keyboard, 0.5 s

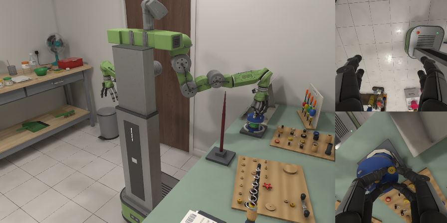R 586 692 1480, 0 100 0, 92 0 38, 16, tips 18 -15 146, 18 18 147, -18 8 143, -18 -8 143. L -478 696 1834, 0 100 0, 77 0 -63, 126, tips 18 74 147, 18 -74 147, -18 -74 147, -18 74 147. Base. Camera 820, -1 41 91, 100 3 0

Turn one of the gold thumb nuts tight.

R> d3 w3 q12 z2 thumb 0 -1 0 index 0 2 -1 middle 0 1 0 ring 0 -1 0
